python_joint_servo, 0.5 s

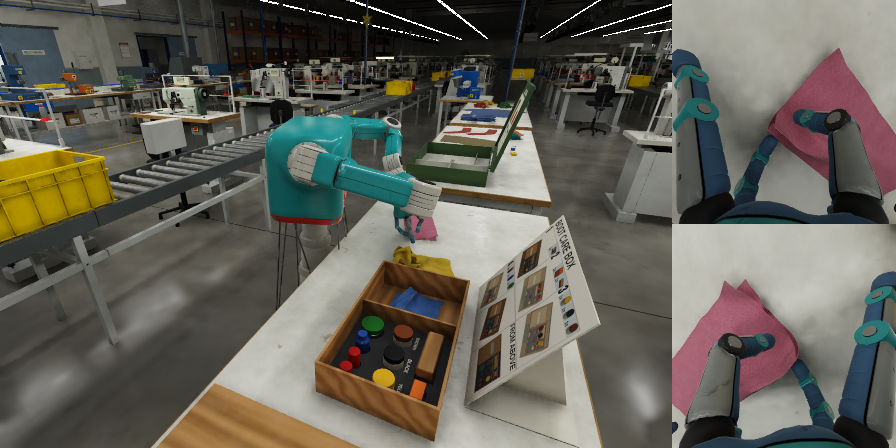R joints 76 25 -84 115 54 -89 -73, 370 -30 31, 34 0 -94, -94 0 -34, 28, tips 0 -21 123, 93 0 111, 0 20 123, -93 0 111. L joints 70 58 -88 134 -132 78 98, 371 201 27, 35 1 -94, 94 0 35, 28, tips 0 21 123, 92 0 112, 0 -20 123, -93 0 111. Torso joints 436. Base. Camera 220 -1206 616, -10 90 -43, 99 11 -1
right.servo_j([1.329, 0.436, -1.471, 2.012, 0.935, -1.548, -1.268])
right.gripper.move(0.028)
right.move_thumb(0.000, -0.021, 0.123)
right.move_index(0.093, 0.000, 0.111)
right.move_middle(0.000, 0.020, 0.123)
right.move_ring(-0.093, 0.000, 0.111)
left.servo_j([1.219, 1.007, -1.533, 2.340, -2.300, 1.362, 1.716])
left.gripper.move(0.028)
left.move_thumb(0.000, 0.021, 0.123)
left.move_index(0.092, 0.000, 0.112)
left.move_middle(0.000, -0.020, 0.123)
left.move_ring(-0.093, 0.000, 0.111)
torso.move(0.436)
base.move(0.000, 0.000, 0.000)

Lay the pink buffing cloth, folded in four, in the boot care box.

right.servo_j([1.334, 0.439, -1.462, 2.025, 0.954, -1.558, -1.265])
right.gripper.move(0.048)
right.move_thumb(0.000, -0.034, 0.123)
right.move_index(0.096, 0.000, 0.108)
right.move_middle(0.000, 0.034, 0.123)
right.move_ring(-0.097, 0.000, 0.108)
left.servo_j([1.231, 1.012, -1.524, 2.347, -2.261, 1.368, 1.708])
left.gripper.move(0.039)
left.move_thumb(0.000, 0.027, 0.123)
left.move_index(0.097, 0.000, 0.108)
left.move_middle(0.000, -0.027, 0.123)
left.move_ring(-0.096, 0.000, 0.108)
